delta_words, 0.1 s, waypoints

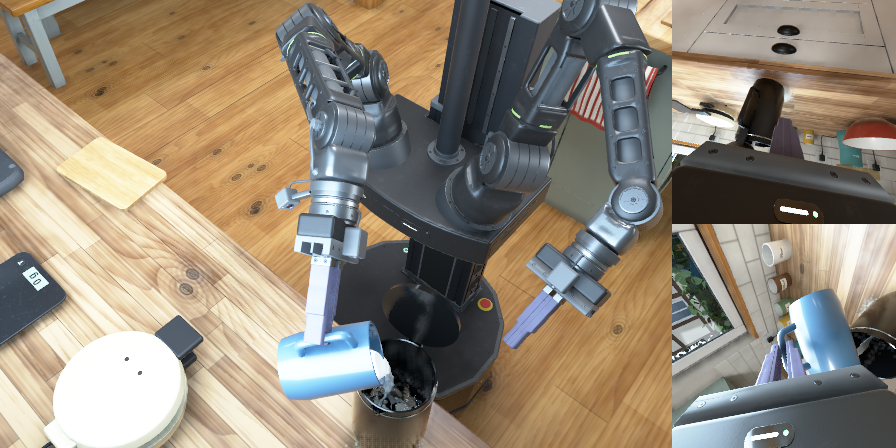R -20 666 379, -12 54 -83, 35 81 47, 11. L 274 812 455, -61 64 -47, 61 0 -80, 0. Camera 1900, 0 77 64, 100 0 0

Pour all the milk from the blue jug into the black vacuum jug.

R right 12 up 7 near 1 tipnear 1 ccw 1 tipleft 5 close 11 L right 0
